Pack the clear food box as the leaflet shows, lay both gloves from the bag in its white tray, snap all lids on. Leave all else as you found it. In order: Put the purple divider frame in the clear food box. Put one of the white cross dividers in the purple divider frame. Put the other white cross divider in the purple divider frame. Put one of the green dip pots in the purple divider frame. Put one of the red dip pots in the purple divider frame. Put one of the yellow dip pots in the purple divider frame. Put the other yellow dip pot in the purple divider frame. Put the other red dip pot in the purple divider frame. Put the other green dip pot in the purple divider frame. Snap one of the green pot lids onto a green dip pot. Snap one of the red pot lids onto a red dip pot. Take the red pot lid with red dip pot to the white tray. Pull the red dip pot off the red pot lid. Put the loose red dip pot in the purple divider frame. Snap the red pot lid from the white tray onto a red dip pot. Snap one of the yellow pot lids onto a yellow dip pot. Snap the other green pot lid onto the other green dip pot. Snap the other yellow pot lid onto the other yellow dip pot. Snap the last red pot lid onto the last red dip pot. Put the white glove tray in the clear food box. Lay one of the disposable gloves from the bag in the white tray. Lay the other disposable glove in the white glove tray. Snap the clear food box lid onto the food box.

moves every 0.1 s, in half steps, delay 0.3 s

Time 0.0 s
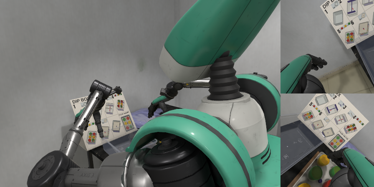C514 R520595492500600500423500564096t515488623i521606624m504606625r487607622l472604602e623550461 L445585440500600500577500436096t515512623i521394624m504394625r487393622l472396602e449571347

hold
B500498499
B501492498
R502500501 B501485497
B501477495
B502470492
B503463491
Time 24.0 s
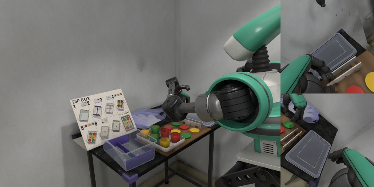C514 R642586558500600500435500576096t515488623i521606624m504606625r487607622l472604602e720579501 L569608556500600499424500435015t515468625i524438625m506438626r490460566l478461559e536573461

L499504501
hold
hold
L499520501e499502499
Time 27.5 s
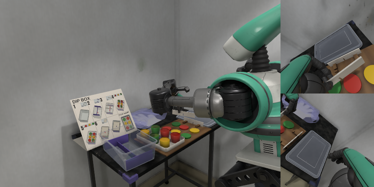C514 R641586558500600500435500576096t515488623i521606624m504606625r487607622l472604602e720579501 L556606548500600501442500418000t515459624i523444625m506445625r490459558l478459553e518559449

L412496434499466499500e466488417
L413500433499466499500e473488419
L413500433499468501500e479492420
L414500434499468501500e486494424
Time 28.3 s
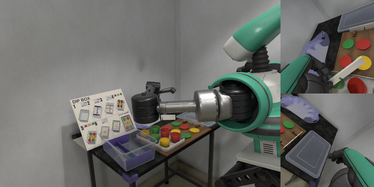C514 R641586558500600500435500576096t515488623i521606624m504606625r487607622l472604602e720579501 L519602520499600500490500401000t515459624i523444625m507445625r490457556l478458551e501554413

L414498434499466501500
L414500434500466500500
L414500434500466500500
L414500434500466500500e510490454
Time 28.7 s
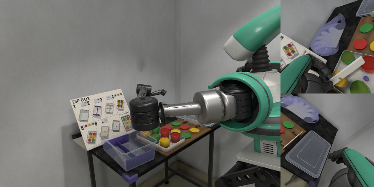C514 R641586558500600500435500576096t515488623i521606624m504606625r487607622l472604602e720579501 L500602506500600500515500401000t515459624i523444625m507445625r490457556l478458551e500554398

L416498436499468501500
L421498439499470501500
L439500453500476500500
L458500468500484500500
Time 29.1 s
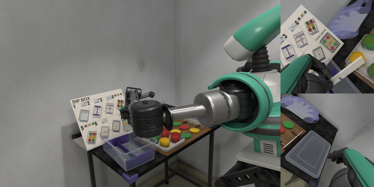C514 R641586558500600500435500576096t515488623i521606624m504606625r487607622l472604602e720579501 L481602493500600500539500408000t515459624i523444625m507445625r490457556l478458551e502553386

L480500483499492501500
hold
hold
Lt501483493
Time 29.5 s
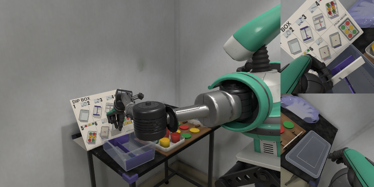C514 R641586558500600500435500576096t515488623i521606624m504606625r487607622l472604602e720579501 L467602482500600500555500417000t515459624i523444625m507445625r490457556l478458551e504553380

hold
hold
L501498501
hold
hold
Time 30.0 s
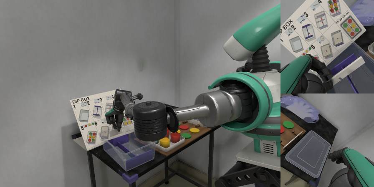C514 R641586558500600500435500576096t515488623i521606624m504606625r487607622l472604602e720579501 L466602482499600499556500417000t515459624i523445625m507445625r490457556l478458551e504553380

hold
L499518499505504503500
L499540499511508506500
L500564497508506506500
L500576500
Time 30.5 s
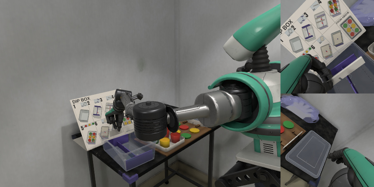C514 R641586558500600500435500576096t515488623i521606624m504606625r487607622l472604602e720579501 L466602482499600499556500417000t515459624i523445625m507445625r490457556l478458551e504552380

L500566500
L500544500
L500520500
L501506499
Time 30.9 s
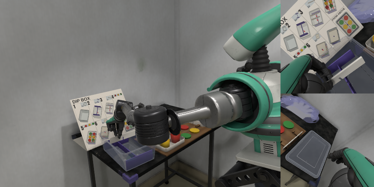C514 R641586558500600500435500576096t515488623i521606624m504606625r487607622l472604602e720579501 L466614482496600505553506415000t515459624i523445625m507445625r490457556l478458551e504555378

hold
hold
L499504501
L497506500
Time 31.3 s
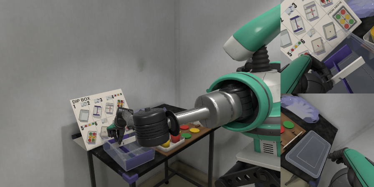C514 R641586558500600500435500576096t515488623i521606624m504606625r487607622l472604602e720579501 L466620482496600505553506415000t515459624i523445625m507445625r490457556l478458551e504557379

L499506499
L500506500
L500506500i499509496m498511494
L500504500
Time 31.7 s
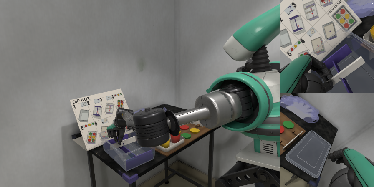C514 R641586558500600500435500576096t515488623i521606624m504606625r487607622l472604602e720579501 L466621482496600505553506415000t515459624i523445625m507445625r490457556l478458551e504557379

L501502499
hold
hold
hold
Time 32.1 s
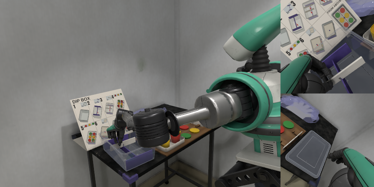C514 R641586558500600500435500576096t515488623i521606624m504606625r487607622l472604602e720579501 L466622482496600505553506415000t515459624i524445625m506445625r490457556l478458551e504558379

L500510500
L499520501
L499516501
L499508501
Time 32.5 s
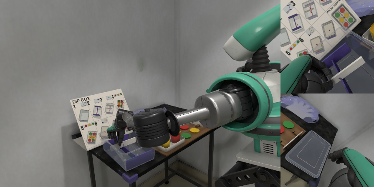C514 R641586558500600500435500576096t515488623i521606624m504606625r487607622l472604602e720579501 L466622482496600505553506415000t515459624i524445625m506445625r490457556l478458551e504558379

L500504500
L501502499
L501502499
L500504500
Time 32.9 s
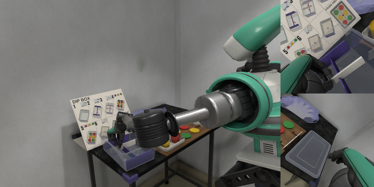C514 R641586558500600500435500576096t515488623i521606624m504606625r487607622l472604602e720579501 L466625482496600505553506415000t515459624i524445625m506445625r490457556l478458551e504558380

L500502500
hold
hold
L500504500
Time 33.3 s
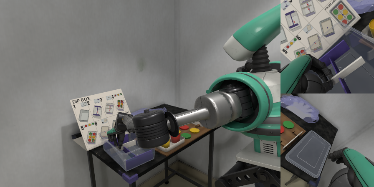C514 R641586558500600500435500576096t515488623i521606624m504606625r487607622l472604602e720579501 L466626482496600505553506415000t515459624i524445625m506445625r490457556l478458551e504559380

L500512500e498496504
L500516500
L500512500
hold
hold
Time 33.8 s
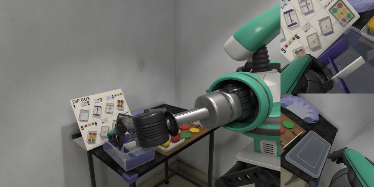C514 R641586558500600500435500576096t515488623i521606624m504606625r487607622l472604602e720579501 L466628482496600504553506415000t515459624i524445625m506445625r490457556l478458551e504559381

L500504500
L500506500
hold
hold
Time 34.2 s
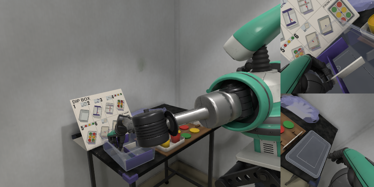C514 R641586558500600500435500576096t515488623i521606624m504606625r487607622l472604602e720579501 L466629482496600505553506415000t515459624i524445625m506445625r490457556l478458551e504559381

L500500500
hold
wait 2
L500500500
hold
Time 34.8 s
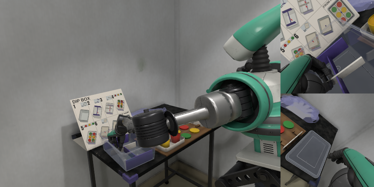C514 R641586558500600500435500576096t515488623i521606624m504606625r487607622l472604602e720579501 L466629482496600505553506415000t515459624i524445625m506445625r490457556l478458551e504559381

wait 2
Lt500488496i498506498m500507497
Lt500497499i499502499m500502499
Lt500501500i500499500m500499500
Lt500501500i501499500
Lt500501500i500498500m500498500
Lt500502500i500498500m500498500
Lt500506500i500495500m500495500r500501502l500501501
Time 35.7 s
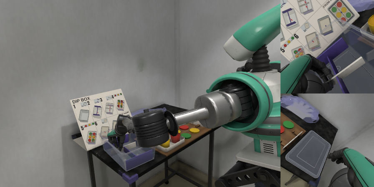C514 R641586558500600500435500576096t515488623i521606624m504606625r487607622l472604602e720579501 L466629482496600505553506415002t515461624i524443625m506444625r490457556l478458551e504559381

Lt500506500i500496500r500502504l500502504
Lt500505500r501503505l501503504
Lr500501506l501501505
L500492500
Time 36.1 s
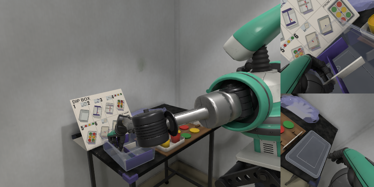C514 R641586558500600500435500576096t515488623i521606624m504606625r487607622l472604602e720579501 L466629482496600505553506415009t515464624i524440625m506440625r490458557l478459552e504559381

L500464500r500500504l500500503
L500432500
L501406501r500500502l500500502
L507400505500504500500r500500501
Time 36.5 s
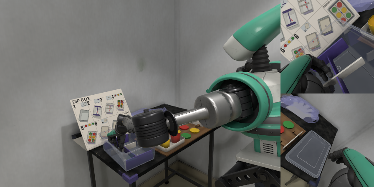C514 R641586558500600500435500576096t515488623i521606624m504606625r487607622l472604602e720579501 L466628482496600504553506415014t515468624i524438625m506439625r490459563l478460557e504559381

L530416522500512500500l501500501
L554442543499520499500
L573470558497528500500
L583490566497532500500e486496545
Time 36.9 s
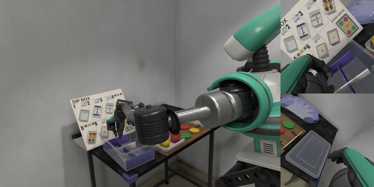C514 R641586558500600500435500576096t515488623i521606624m504606625r487607622l472604602e720579501 L467609483496600505551507414015t515468624i524438625m506439625r490460566l478461559e504555378

L587498567499534499500
L587500567500534500500
L586502566500534500500
L586500566499534499500
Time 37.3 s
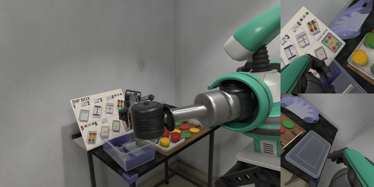C514 R641586558500600500435500576096t515488623i521606624m504606625r487607622l472604602e720579501 L483603495497600504532505405015t515468624i524438625m506439625r490460566l479461560e502554385

L587498567497534500500e495500569
L587500567499532501500e497498572
L587498567500532500500
L587502564499534499500
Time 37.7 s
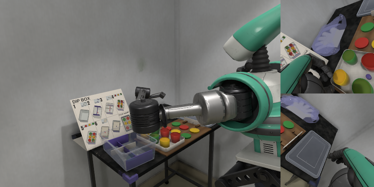C514 R641586558500600500435500576096t515488623i521606624m504606625r487607622l472604602e720579501 L503603509498600504507504400015t515468624i524438625m506439625r490460566l479461560e501555397

L587498567499534499500
L587500567500532500500e518502583
L587498567500532500500e524500583
L586498566500534500500e531504585
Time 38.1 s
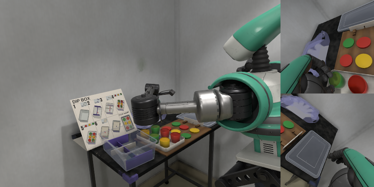C514 R641586558500600500435500576096t515488623i521606624m504606625r487607622l472604602e720579501 L522603523499600503482502402015t515468624i524438625m506439625r490460566l479461560e501556413

L586500566499534499500e538508587
L587498567500532500500
L587498567500532500500
L587500567500534500500
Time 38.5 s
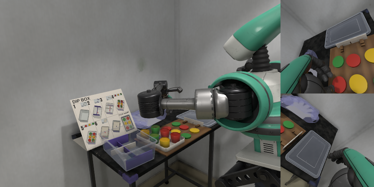C514 R641586558500600500435500576096t515488623i521606624m504606625r487607622l472604602e720578501 L541603537499600502458501409015t515468624i524438625m506439625r490460566l479461560e507556432

L587500567500534500500
L586504566500530500500e587498583
L580522560500524500500e591492574
L568542552501518501500e590500562
